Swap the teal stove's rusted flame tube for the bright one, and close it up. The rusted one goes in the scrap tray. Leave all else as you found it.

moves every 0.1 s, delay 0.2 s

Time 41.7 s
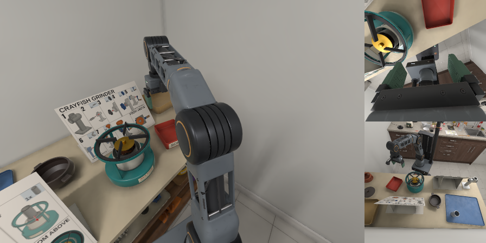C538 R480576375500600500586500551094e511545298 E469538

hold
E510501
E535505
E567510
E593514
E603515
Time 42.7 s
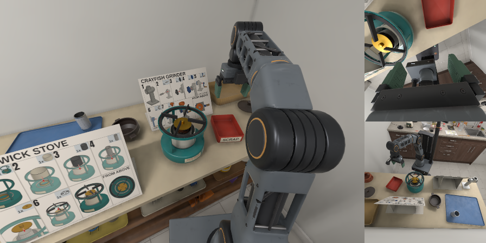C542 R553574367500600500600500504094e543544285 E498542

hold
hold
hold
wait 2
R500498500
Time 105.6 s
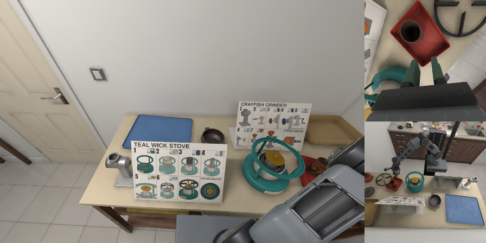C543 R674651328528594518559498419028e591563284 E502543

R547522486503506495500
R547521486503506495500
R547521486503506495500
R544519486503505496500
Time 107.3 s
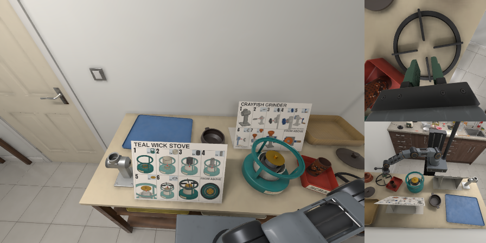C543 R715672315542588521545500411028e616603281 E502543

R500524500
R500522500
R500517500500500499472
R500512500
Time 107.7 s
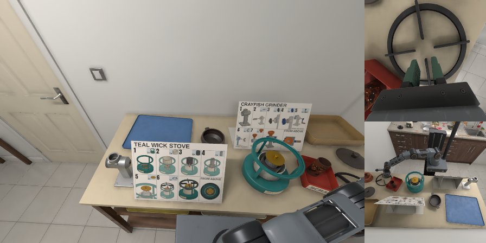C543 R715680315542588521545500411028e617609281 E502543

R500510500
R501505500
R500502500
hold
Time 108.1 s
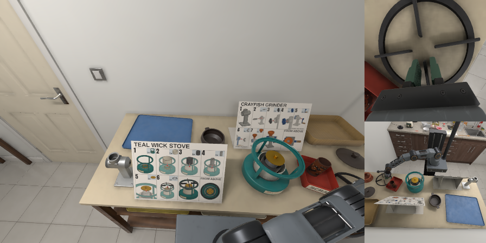C543 R715686315542588521545500411018e617613281 E502543

hold
hold
hold
R499491500
R499480500
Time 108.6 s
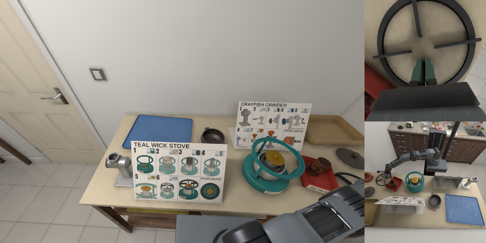C543 R715687314542588521545500411006e617614281 E502543

R500465501500499500500
R498456501500498499500
R497449501500497499500
R494447501500497500500
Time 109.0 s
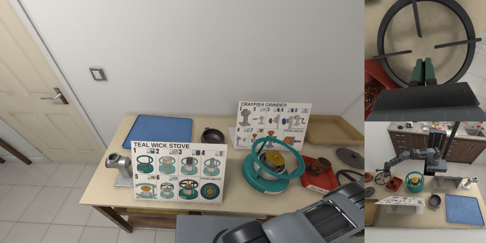C543 R714677315541589521546500411006e616608281 E502543

R491447502500497499500
R488447503501497499500
R483448504501497500500
R478451504500497500500
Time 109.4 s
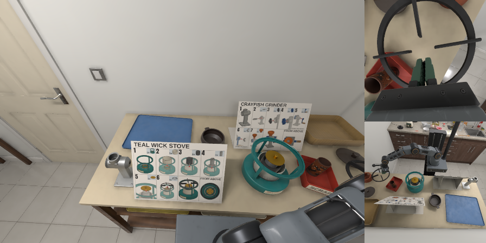C543 R711655315541588523550499413006e613591280 E502543

R471456506500496499500
R464461507500496499500
R457471509500496500500
R452481510500496500500
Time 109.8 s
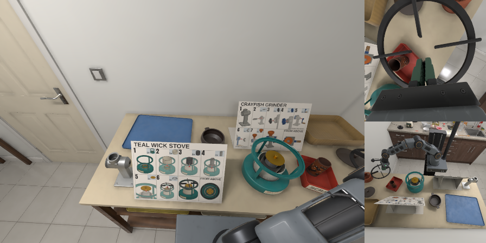C543 R700635318540588525555499416006e603574279 E502543

R449492510501496500500
R448499510501496500500
R448506510500496500500
R449510509500496500500
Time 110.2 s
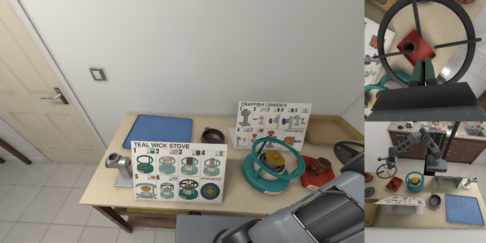C543 R679628322538588528559500420006e588557277 E502543

R449512508500496500500
R449511508500496500500
R448507507501496500500
R447502506501496500500
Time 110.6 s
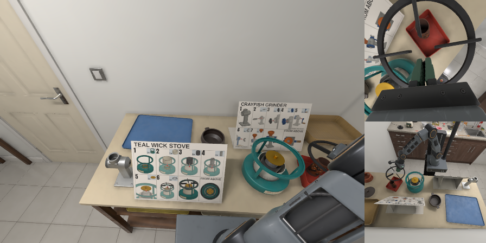C543 R656633326537588530564499423006e574549275 E502543

R448496507500497500500
R449494510500497500500
R449498512500497500500
R449502513500497500500
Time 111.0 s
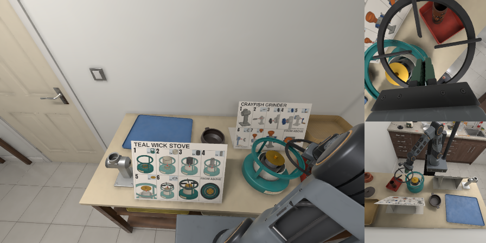C543 R633633330535588532568499427006e561543271 E502543

R454503513501497500500
R460504512
R471505509501498500500
R481505506
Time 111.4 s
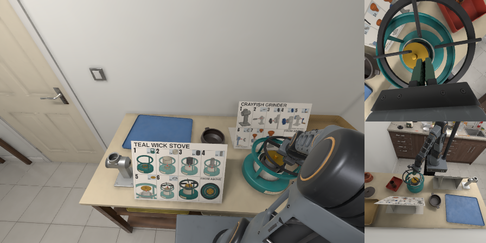C543 R612635335534588533571499430006e551541267 E502543

R491504503
R498502501500500500500
hold
R501499500
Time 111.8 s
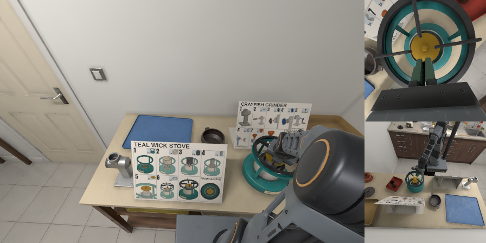C543 R605637337533588534572500431006e549540267 E502543

hold
R500499500501500499500
hold
hold
R501503500
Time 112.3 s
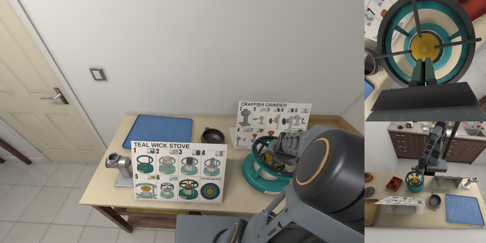C543 R605637337533588534572500431006e549541267 E502543

R502507500
R501508499501500500500
R500507499
R500506500
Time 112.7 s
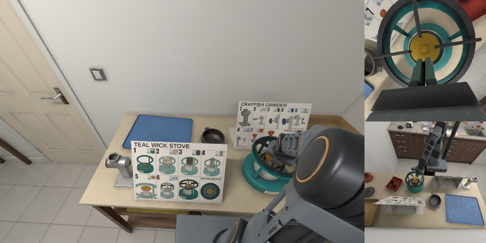C543 R606639337533588534572500431006e550541268 E502543

R500505500
hold
hold
R500500500
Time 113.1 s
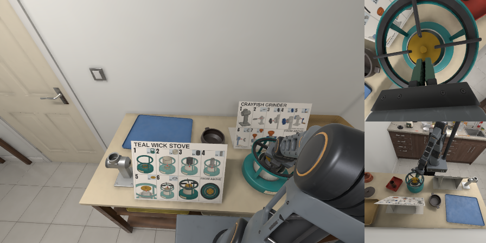C543 R606643337533588535572500431006e552541270 E502543

hold
R500499500
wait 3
R500500500500500500522
hold
hold
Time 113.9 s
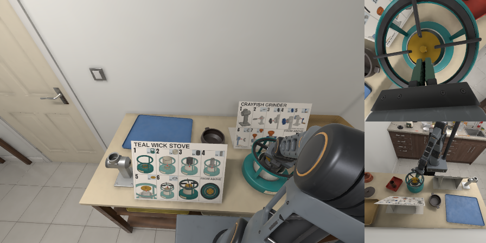C543 R606643337533588535572500431006e552541270 E502543

hold
hold
hold
hold
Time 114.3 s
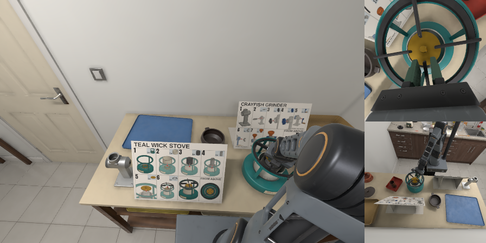C543 R606643337533588535572500431028e552541270 E502543

R500494500
R500486500500500500540
R500476498499497500540
R500468496497494501540
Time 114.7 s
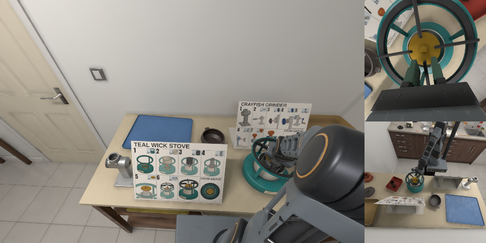C543 R606641337533588535572500431028e551541269 E502543

R499467490496490503540
R497470484495486504540
R497473480494484504540
R498476478494484503540
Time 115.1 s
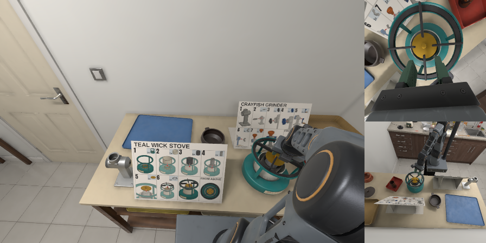C543 R605627334526590534580499440046e546540262 E502543

R498478478495485503534
R498479479495487503500
R499482483496491502500
R500487487497494501500
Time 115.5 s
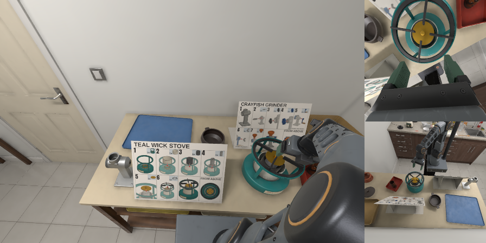C543 R604617325514594532592500460082e540540255 E502543

R500492492
R500498497499499501500
hold
hold
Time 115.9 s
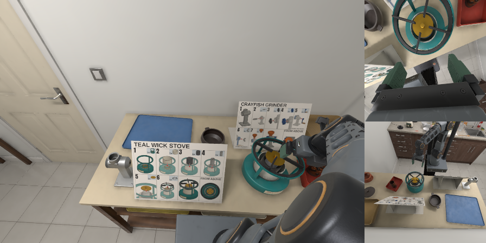C543 R604611320510595530595500468094e537540252 E502543

hold
hold
hold
hold
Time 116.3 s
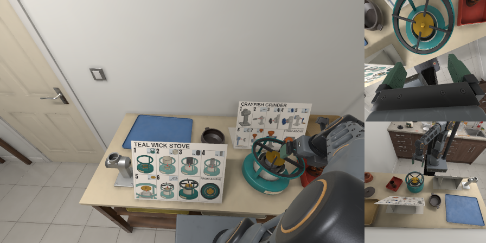C543 R604612320509595529595500468094e537540253 E502543

hold
hold
hold
hold
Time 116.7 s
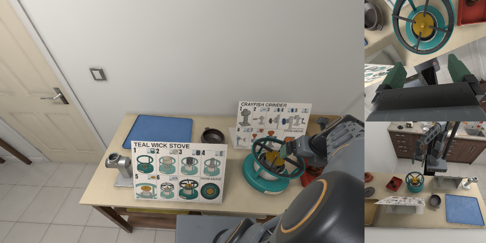C543 R604612320509595529595500468094e537540253 E502543

done
